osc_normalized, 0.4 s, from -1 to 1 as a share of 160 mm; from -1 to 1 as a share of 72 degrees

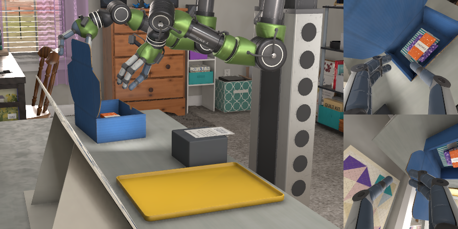R 620 -191 228, 61 32 -72, -74 56 -38, 33, tips 0 -26 145, 12 25 146, -12 24 146. L 504 73 167, 55 -18 -81, -70 -62 -34, 40, tips 0 29 145, 12 -28 146, -12 -28 146. Base. Camera 1028 1551 454, -40 -88 -24, -91 41 1

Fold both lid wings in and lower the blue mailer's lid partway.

[0.000, 0.000, 0.000, 0.000, 0.000, 0.000, 0.47, 0.000, 0.000, 0.000, 0.000, 0.000, 0.000, 0.000, 0.000, 0.000, -0.003, 0.015, 0.009, 0.031, -0.039, -0.043, 0.44, 0.000, -0.027, -0.005, 0.000, 0.013, -0.003, 0.000, 0.020, -0.003, 0.000, 0.000, 0.000]
